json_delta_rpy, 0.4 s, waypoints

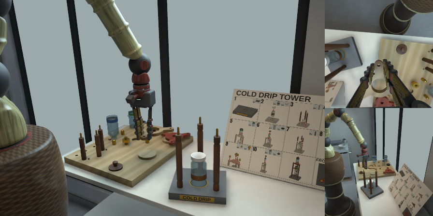R 508 -113 988, 1 1 -100, -38 93 0, 27. Base. Camera -122 -916 1403, 64 71 -29, 73 -68 -4

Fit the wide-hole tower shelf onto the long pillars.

{"arm": {"position": {"x": -9.9, "y": -94.3, "z": 95.4}, "rotation": {"roll": -0.1, "pitch": 0.5, "yaw": -25.3}, "grip": 0.11}, "base": {"forward": 0.2, "left": 0.0, "turn_left": 0.0}}
